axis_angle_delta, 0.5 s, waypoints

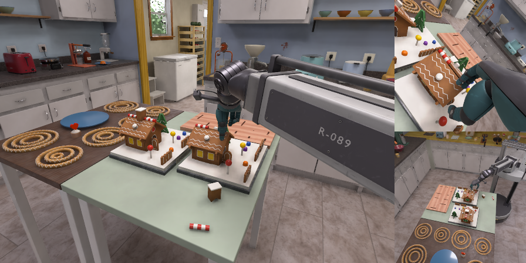R 617 -206 147, 1 -1 -100, 63 -78 1, 47, tips 15 17 122, 24 78 123, 6 79 123, -9 31 78, -18 33 70. Base. Camera 186 314 452, 66 -63 -41, -68 -73 1

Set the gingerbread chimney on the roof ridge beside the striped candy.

position: -3.0 5.9 -1.9; rotation: -0.01 0.01 -1.00 32.7; gripper: 4.7; thumb: 0.0 0.0 0.0; index: 0.0 0.0 0.0; middle: 0.0 0.0 0.0; ring: 0.0 0.0 -0.1; little: 0.0 0.0 0.0
